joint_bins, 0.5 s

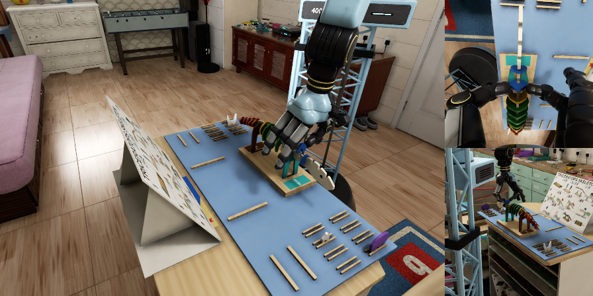R joints -17 52 -13 115 18 18 26, 617 38 936, -4 -9 -100, 82 -57 2, 26, tips 0 -27 158, 30 95 176, 0 22 160, -30 95 176. Torso joints 727. Base. Camera 1263 129 1348, -74 -38 -56, -46 89 -1

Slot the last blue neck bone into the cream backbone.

130 135 131 125 129 124 128 18 128 128 128 128 128 128 128 128 128 128 128 128 128 128 128 128
